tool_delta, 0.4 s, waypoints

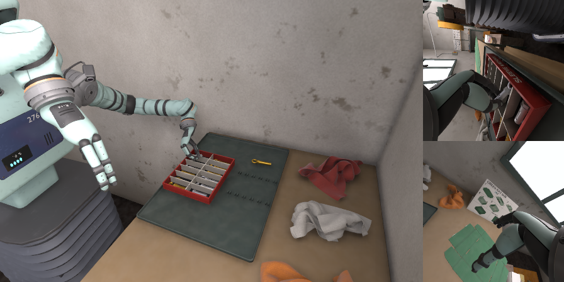R -203 256 316, 0 100 0, 68 0 -73, 81, tips 13 -10 103, 18 89 104, 3 90 105. L -87 591 778, 52 80 -32, 47 5 88, 6, tips 11 -28 104, 19 -47 105, 5 -47 105. Camera 1439, -2 56 83, 100 4 0

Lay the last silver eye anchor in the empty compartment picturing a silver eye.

R499500500 L500500499500500500503t500501500i500499500m500499500
